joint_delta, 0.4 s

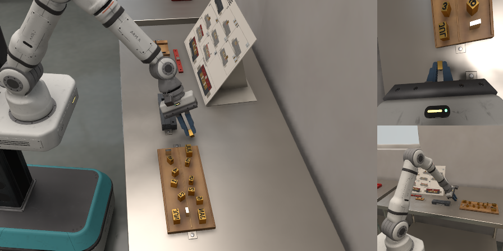R joints 6 26 112 -50 21 -59, 635 -123 29, 42 -32 -85, -91 -18 -38, 12. Torso joints 406. Base. Camera 663 -1051 955, -3 72 -70, 100 6 3

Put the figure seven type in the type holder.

R548491499912437190489 B500500500
